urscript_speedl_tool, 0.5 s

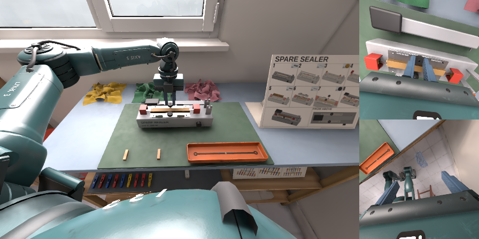R 419 133 106, -1 100 0, 95 1 -31, 110. L -41 342 449, -1 100 0, 100 1 1, 21. Base. Head 18 45. Camera 439, 0 71 71, 100 0 0

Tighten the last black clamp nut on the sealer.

speedl(in_tool([0.000, 0.000, 0.000, 0.00, 0.00, 0.00]), a=5) # right
rq_move(0) # right
speedl(in_tool([0.000, 0.000, 0.000, 0.02, 0.01, 1.94]), a=5) # left
rq_move(255) # left
set_base([0.000, 0.000, 0.000])
set_head([0.00, 0.00])
